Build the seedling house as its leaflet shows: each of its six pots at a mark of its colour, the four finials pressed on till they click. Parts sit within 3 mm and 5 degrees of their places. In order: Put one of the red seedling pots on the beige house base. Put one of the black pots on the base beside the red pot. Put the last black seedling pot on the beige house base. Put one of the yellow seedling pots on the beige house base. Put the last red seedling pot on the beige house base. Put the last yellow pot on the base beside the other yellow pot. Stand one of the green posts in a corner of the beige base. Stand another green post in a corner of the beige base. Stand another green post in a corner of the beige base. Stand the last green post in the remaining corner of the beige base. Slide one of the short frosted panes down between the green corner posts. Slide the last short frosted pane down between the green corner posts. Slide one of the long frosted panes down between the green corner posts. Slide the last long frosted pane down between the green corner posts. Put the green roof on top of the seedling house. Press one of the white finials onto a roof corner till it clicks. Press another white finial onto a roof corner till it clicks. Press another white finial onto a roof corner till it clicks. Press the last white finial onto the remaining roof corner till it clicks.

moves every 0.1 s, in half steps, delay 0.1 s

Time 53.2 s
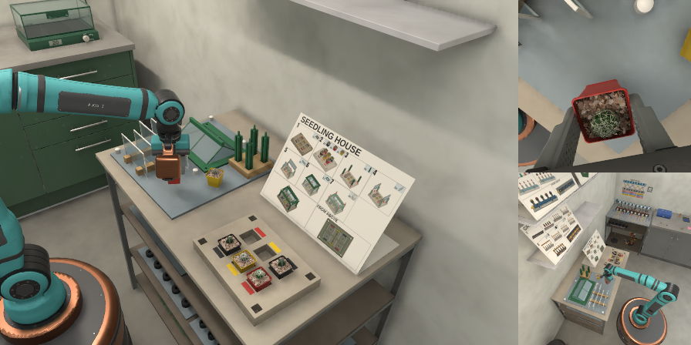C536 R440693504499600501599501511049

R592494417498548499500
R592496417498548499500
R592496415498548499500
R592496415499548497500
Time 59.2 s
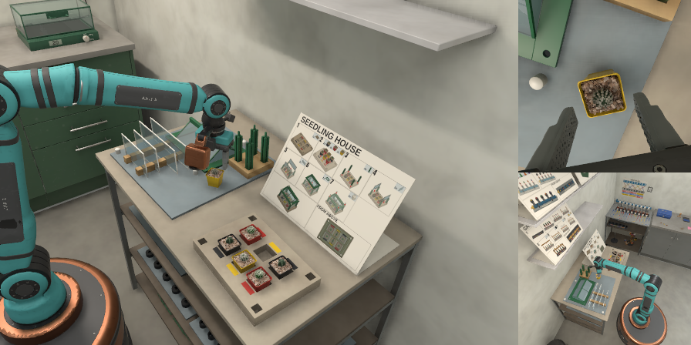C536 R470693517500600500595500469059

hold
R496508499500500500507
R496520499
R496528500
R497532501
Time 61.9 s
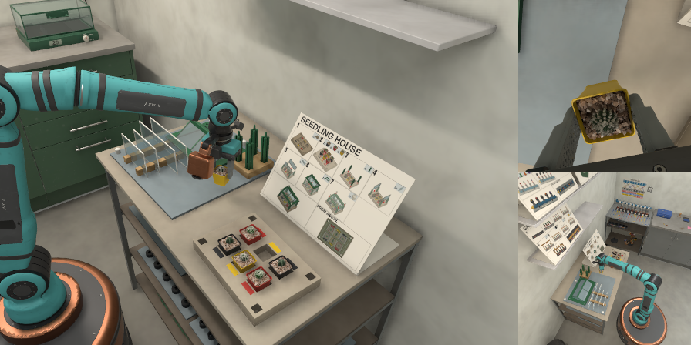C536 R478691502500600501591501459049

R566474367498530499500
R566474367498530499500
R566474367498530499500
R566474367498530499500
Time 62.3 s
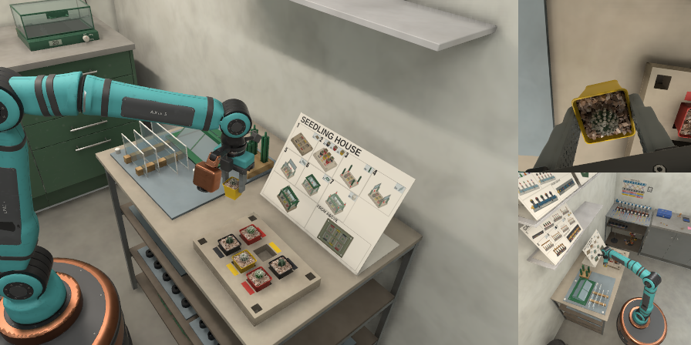C536 R489687480500600501583501445049

R566474367498530499500
R566474367498530499500
R566478367498528499500
R566488367498528499500
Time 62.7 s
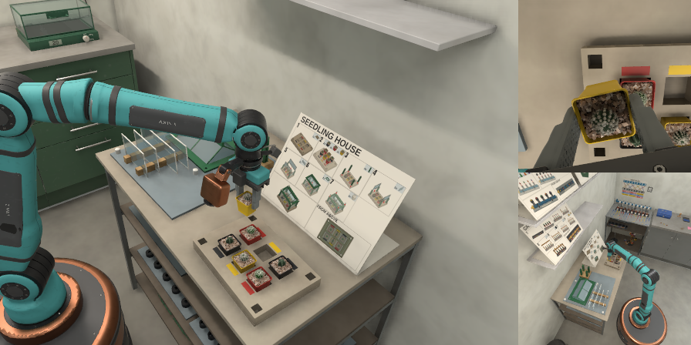C536 R500683459500600501573501432049

R561510375498528499500
R555534390498526499500
R538548423498518499500
R522550455
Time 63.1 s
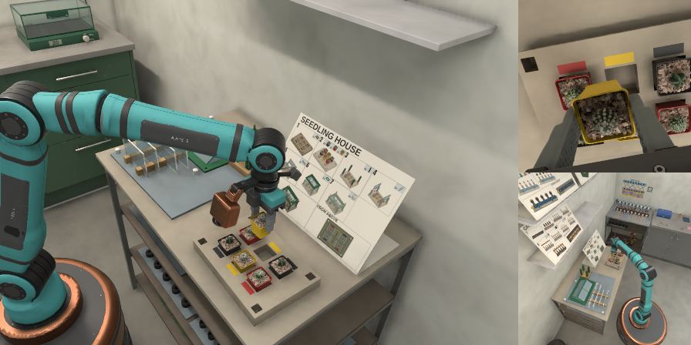C536 R510686440499600500562501422049

R507536481501504498500
R500518494501502498500
hold
hold
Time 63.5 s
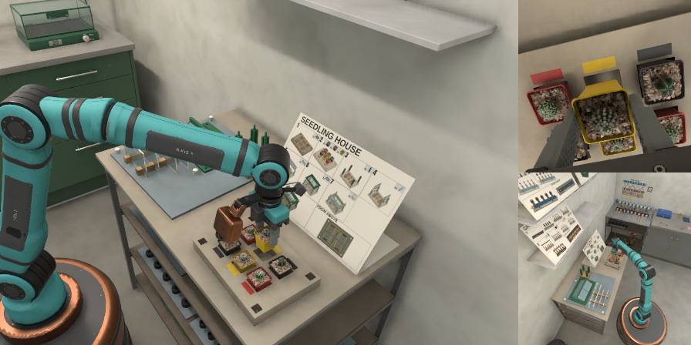C536 R512692436500600501560500420049

hold
R498510499
R498524499498500499500
R498536499
R497540501
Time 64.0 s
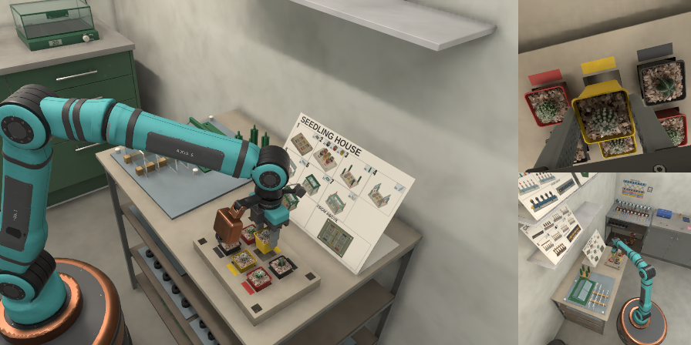C536 R512693436500600500560500420049

R496538500500502500500
R496536500
R498532499
R498528499
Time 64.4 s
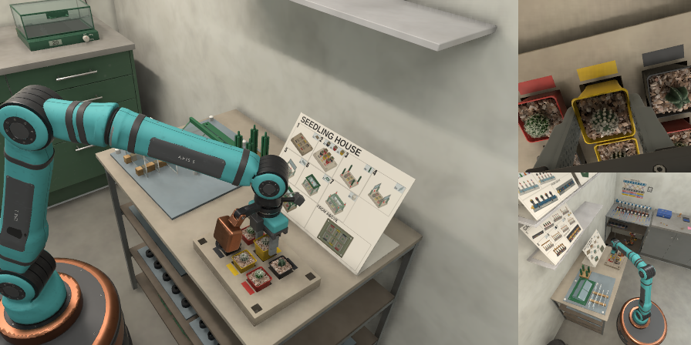C536 R512700436500600500559500419049

R498520499
hold
hold
hold
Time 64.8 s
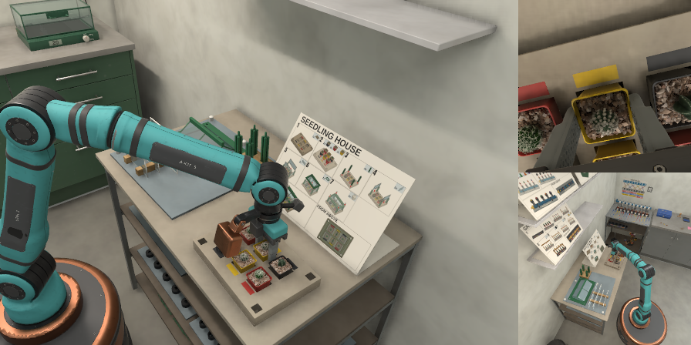C536 R512704436500600500559500419049

R497498501500500500510
hold
hold
hold
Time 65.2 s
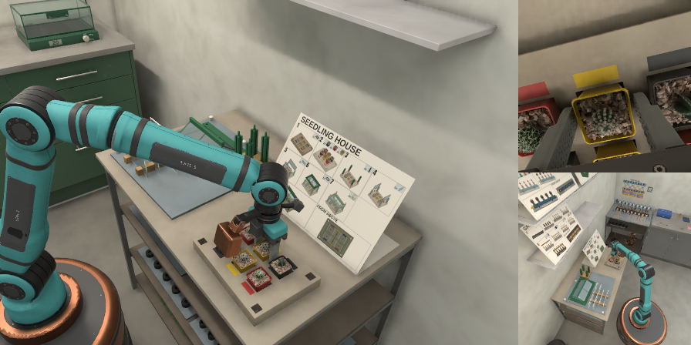C536 R512705436500600500559500419059

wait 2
R498478499
R497456501500498500500
R496426511500496500500
R493410525500490500500
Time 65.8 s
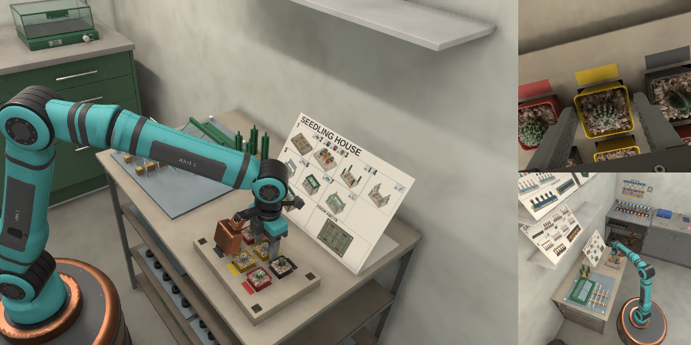C536 R512701436500600500559500419059

R489414551500478500500
R487432574500466500500
R485454589500456500500
R484470592500454500500
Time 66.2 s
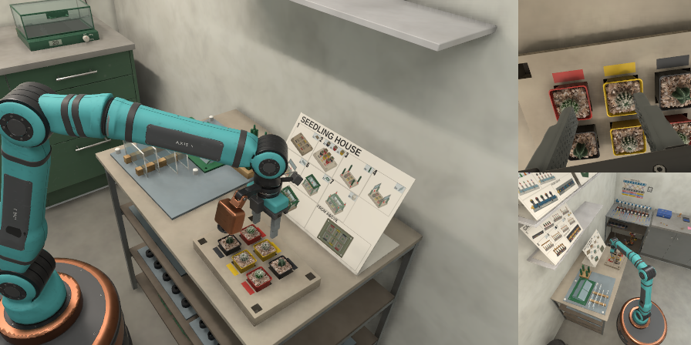C536 R511688444500600500569500427059

R484476592500452500500
R484480592500452500500
R484480592500452500500
R484482592500452500500
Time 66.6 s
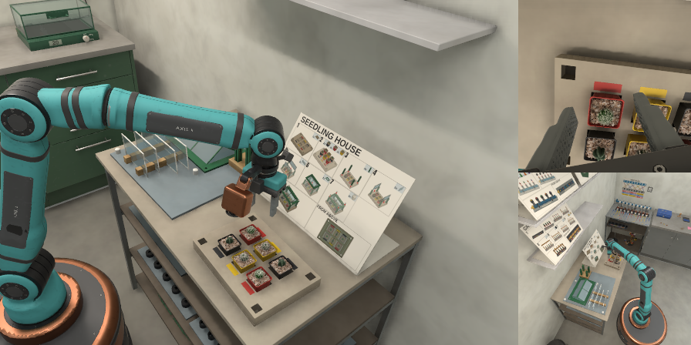C536 R509685459500600499586500448059

R484482592503452499500
R484482592503452499500
R484482592503452499500
R484482592500452500500
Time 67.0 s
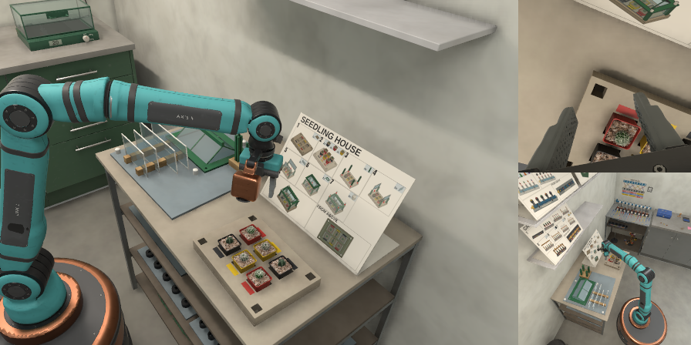C536 R507683474500600500596500473059

R484482592500452500500
R483482594500452500500
R484482592502454501500
R482482592502454501500
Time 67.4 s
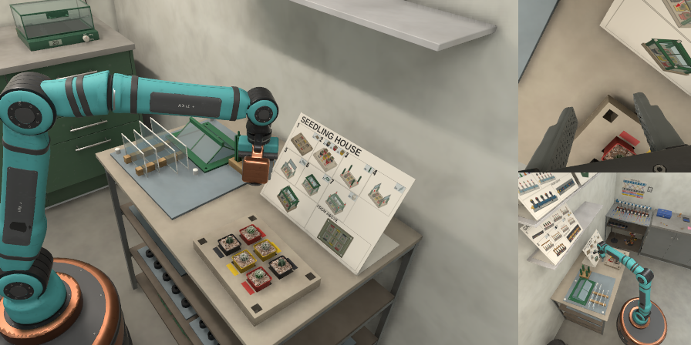C536 R504680489500600499600500500059

R484484592502454501500
R484482592501452498500
R484482592501452498500
R482482592501452498500
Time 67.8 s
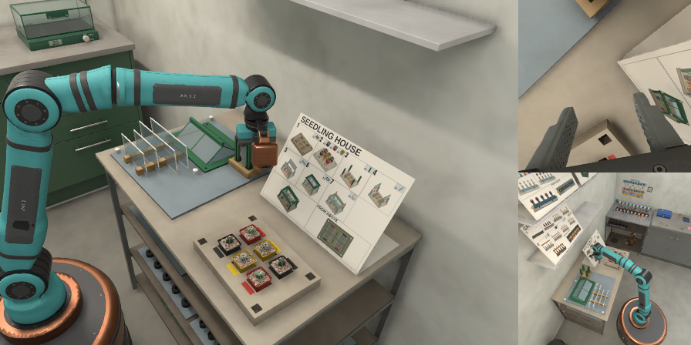C536 R502678504500600500596500526059

R482484592502452501500
R484484592502452501500
R483482594502454501500
R483482594500460500500
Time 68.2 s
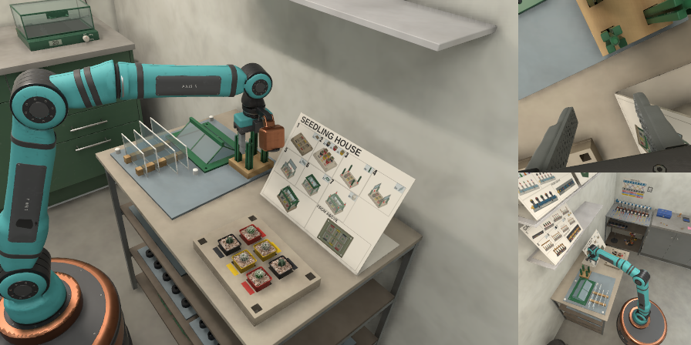C536 R500676519500600500586500551059

R485482584500470500500
R488486566500480500500
R493492540
hold
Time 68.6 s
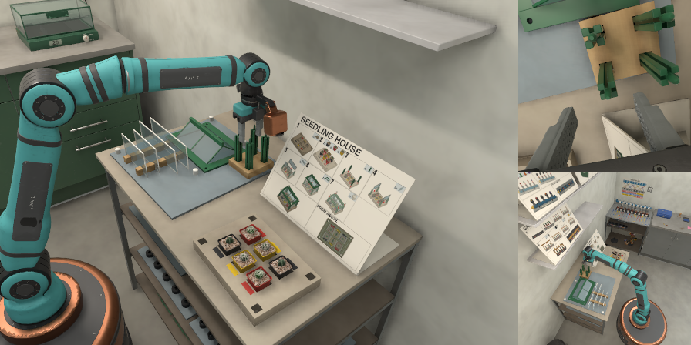C536 R498673532500600499576501565059

hold
R497496501
hold
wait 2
R496508499500500500477
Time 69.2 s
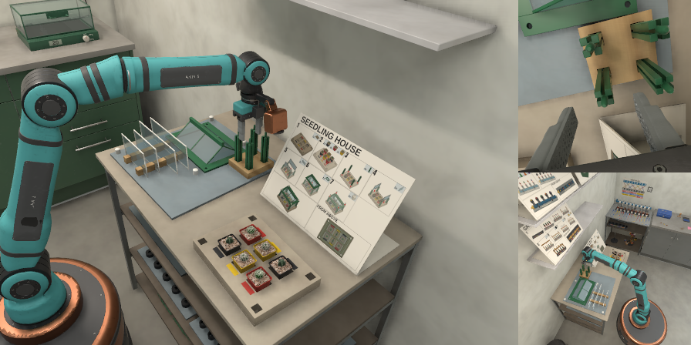C536 R498673533500600500575500566059

R496518499
R496528499
R498530499
R498532499
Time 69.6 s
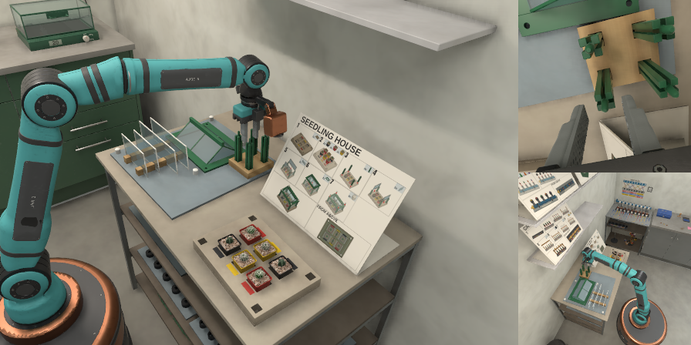C536 R498677533500600500575500566036

R498532499501498498500
R498532499
R496530500
R497530501
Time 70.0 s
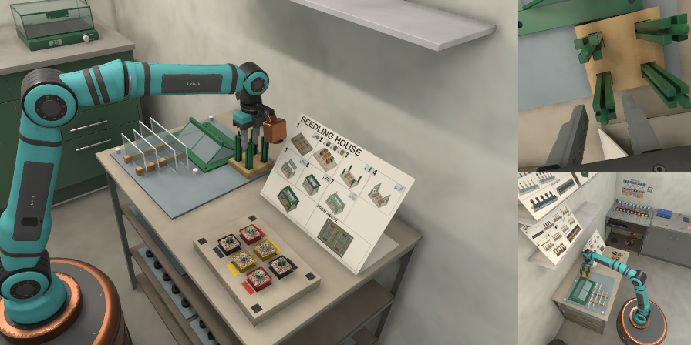C536 R498682533500600500575500566036

R496532500
R498532499
R498528499
R498518499
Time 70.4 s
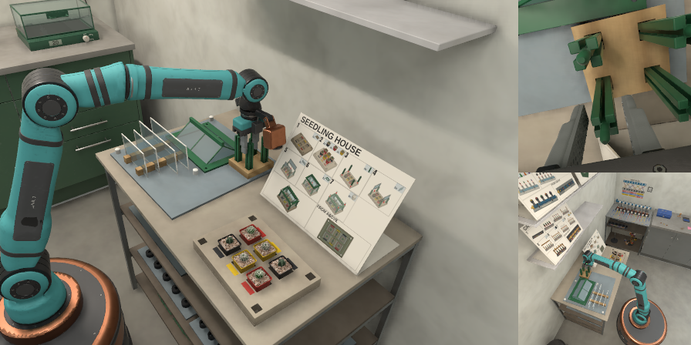C536 R498688533500600500575500566036

hold
hold
hold
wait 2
R497498501500500500464
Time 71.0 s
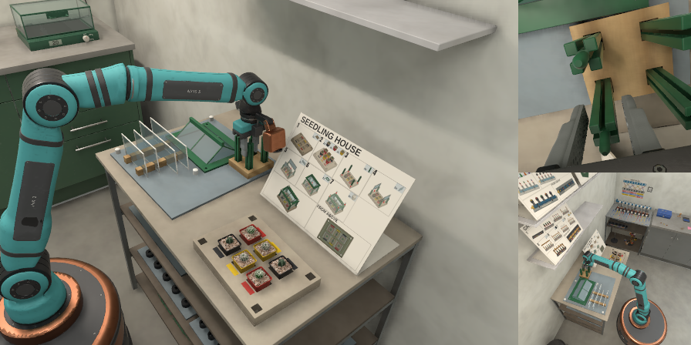C536 R498690533500600500575500566036

hold
hold
hold
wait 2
R498478499
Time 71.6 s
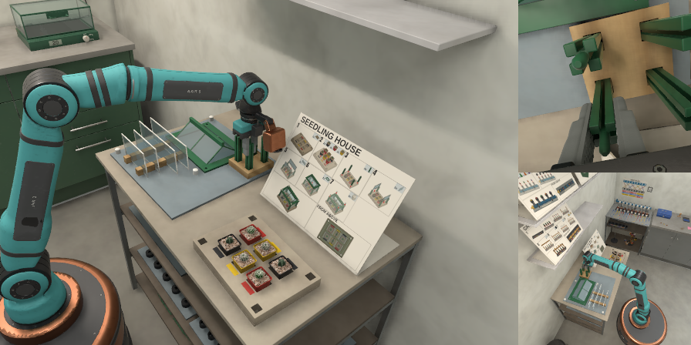C536 R498690533500600500575500566019

R498456495
R498428478500502500500
R499416452
R504426416500504500500
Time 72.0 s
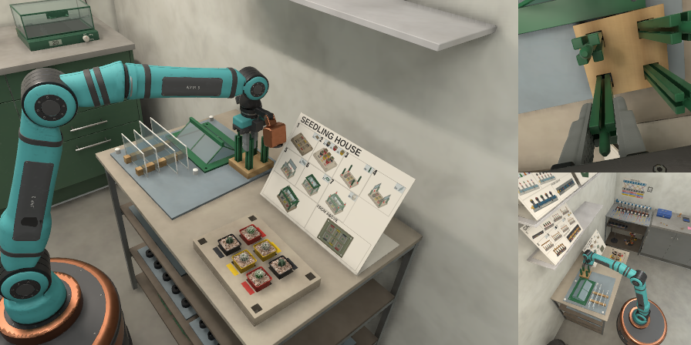C536 R498683532500600501575499566020

R506446384500504500500
R509468366500506500500
R508480357500506500500
R508486355498506499500
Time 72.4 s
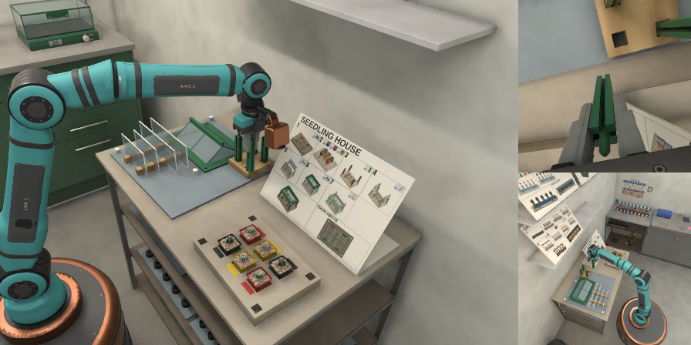C536 R499675514500600501577499564019

R509490354498506499500
R509490354498506499500
R508496355498506499500
R508506362
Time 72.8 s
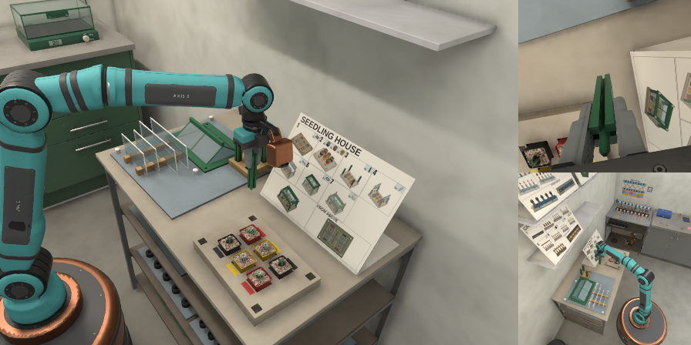C536 R501674491500600501579500561019

R506516372498504499500
R504528405
R501536441
R499528474
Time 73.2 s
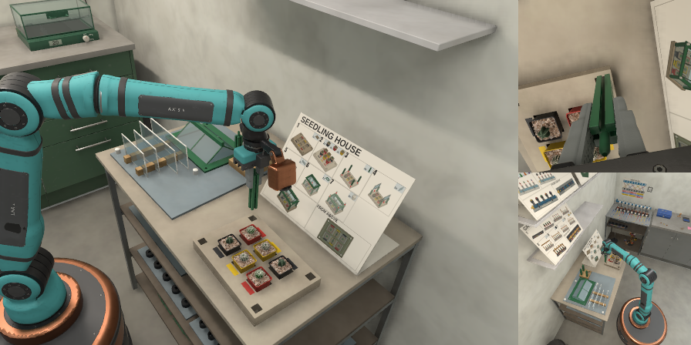C536 R503677471500600501580500560019

hold
R497504497
hold
hold
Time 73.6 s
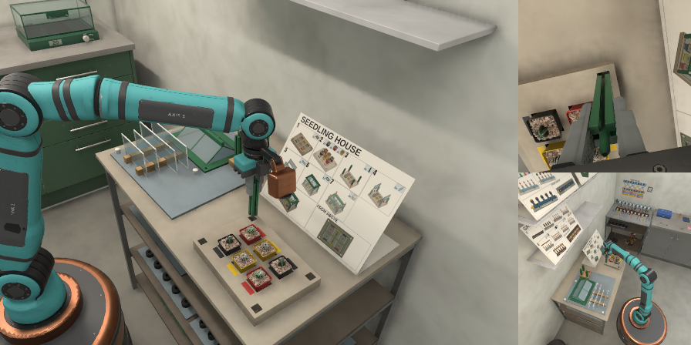C536 R503680469500600500580500560019

hold
R496498499503500499500
R496502499505500498500
R495506496508500497500
R497508497510500497500
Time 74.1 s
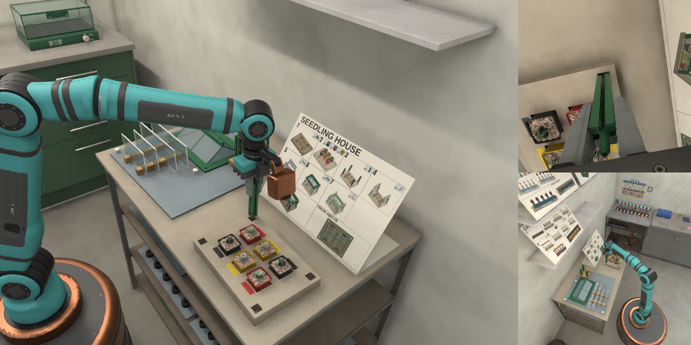C536 R503681469500600502580499560019

R498510495511500498500
R498510495511500498500
R496510494511500498500
R496506494
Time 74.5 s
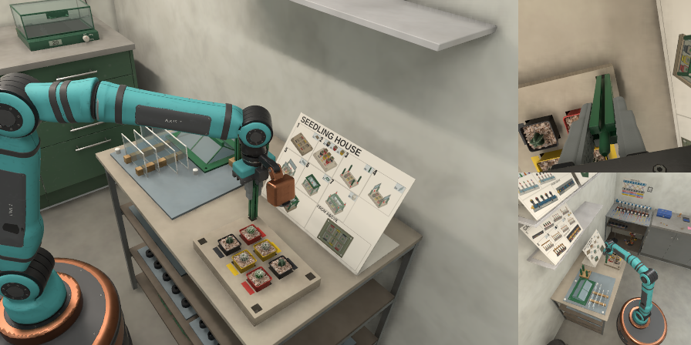C536 R503683468501600508580494560019

R496504494507500498500
hold
R496500494
R496500494
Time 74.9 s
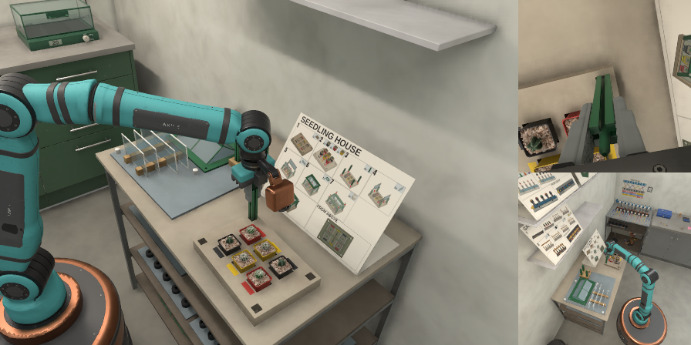C536 R502684467502599512580491559019

R497500492497500501500
R497500492
R498498495496500500500
R496498499494500500500
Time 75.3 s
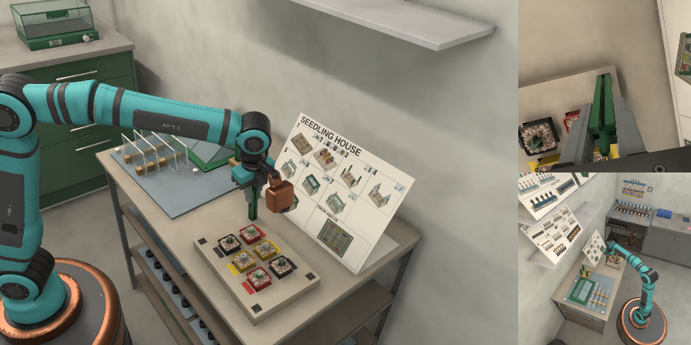C536 R502684467502599511580492559019

R497500501491500501500
R498502506489500502500
R497504507489500502500
R499506508487500501500
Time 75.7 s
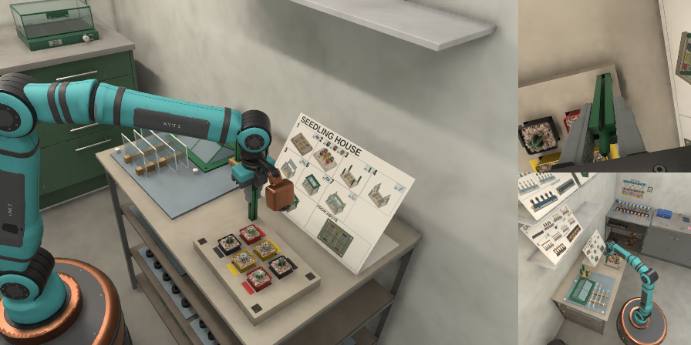C536 R502684467502600508580494560019

R499506508489500502500
R499506508489500502500
R497508507
R498508506
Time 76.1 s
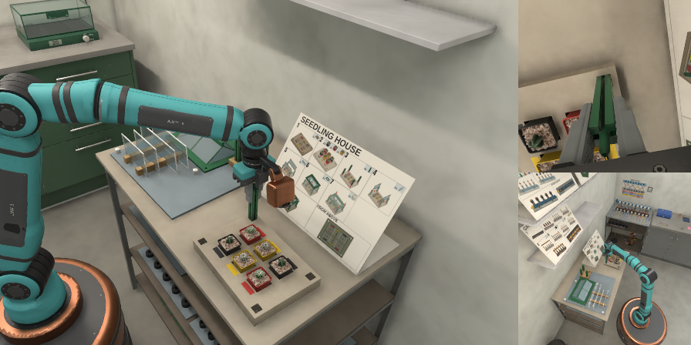C536 R503686469500600502580499560019

R497508503498500499500
R497508501
R497510501
R497510501
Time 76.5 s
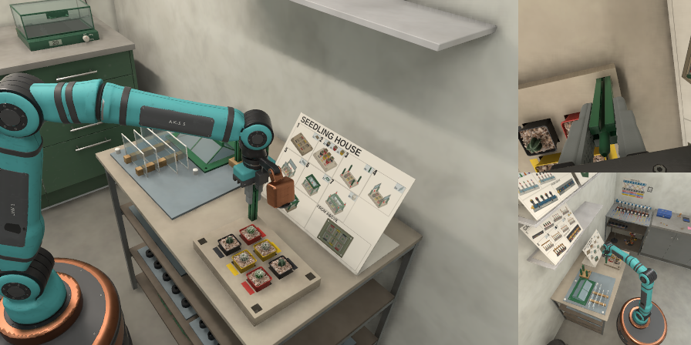C536 R503688469501600500580500560019

R498510499
R498508499
hold
hold
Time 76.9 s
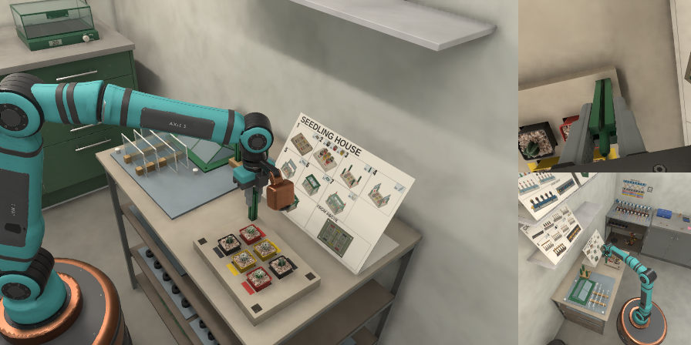C536 R503690469500600500580500560019

hold
R496498500500500500514
hold
hold
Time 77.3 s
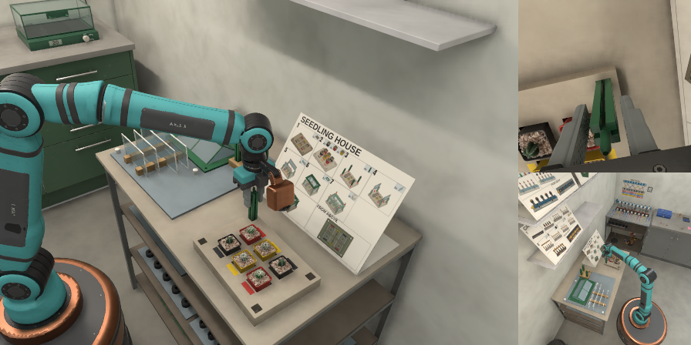C536 R503690469500600500580500560034

hold
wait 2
R498478499
R498454499
R498418499
